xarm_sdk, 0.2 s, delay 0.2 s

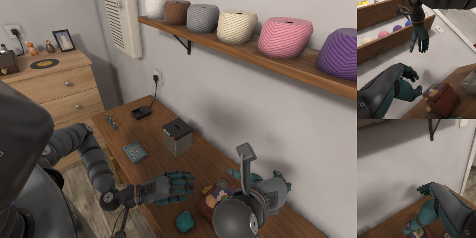R 491 -91 294, 53 58 -63, 73 -68 -1, 96, tips 15 -12 123, 21 106 124, 4 106 125, -13 107 122, -28 104 102. L 361 24 152, 72 -37 -59, -52 27 -81, 21, tips 18 -39 122, 21 -75 125, 4 -75 125, -14 -100 122, -31 -96 107. Camera 175 -159 687, 49 59 -64, 78 -62 2
right.set_servo_cartesian([490.5, -91.2, 294.5, -178.8, -51.3, 45.9])
right.set_gripper_position(850)
right.move_thumb(14.9, -12.0, 123.1)
right.move_index(21.1, 105.6, 124.2)
right.move_middle(3.9, 106.3, 125.3)
right.move_ring(-12.5, 106.7, 121.6)
right.move_little(-28.1, 104.3, 102.2)
left.set_servo_cartesian([361.0, 24.4, 151.7, -125.9, 0.3, -117.5])
left.set_gripper_position(182)
left.move_thumb(18.1, -39.3, 121.9)
left.move_index(21.0, -74.9, 125.2)
left.move_middle(4.1, -74.9, 125.4)
left.move_ring(-14.0, -100.0, 122.1)
left.move_little(-30.9, -96.3, 106.6)

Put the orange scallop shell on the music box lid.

right.set_servo_cartesian([490.6, -91.3, 294.5, -178.8, -51.3, 46.0])
left.set_servo_cartesian([361.3, 24.3, 197.8, -125.9, 0.3, -117.4])
left.set_gripper_position(781)
left.move_thumb(15.4, 6.9, 124.5)
left.move_index(21.0, -99.5, 125.4)
left.move_middle(4.1, -100.2, 125.5)
left.move_ring(-13.0, -99.8, 121.2)
left.move_little(-28.3, -100.5, 104.1)
